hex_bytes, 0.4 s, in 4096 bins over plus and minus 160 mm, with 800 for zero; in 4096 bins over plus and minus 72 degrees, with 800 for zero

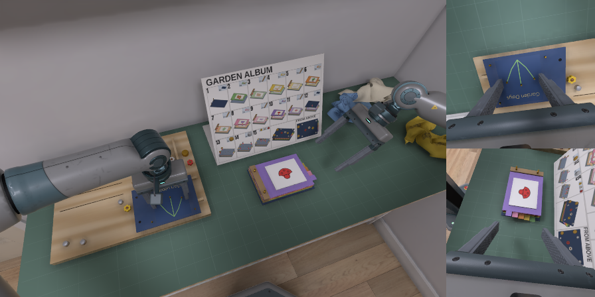R 353 638 428, -54 82 -18, -31 0 95, 104. L -151 674 285, -1 100 0, -95 -1 -31, 86. Base. Camera 1522, 1 82 57, 100 -1 0

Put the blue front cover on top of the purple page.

8008008008008008003077FD80280D800800800540800800800
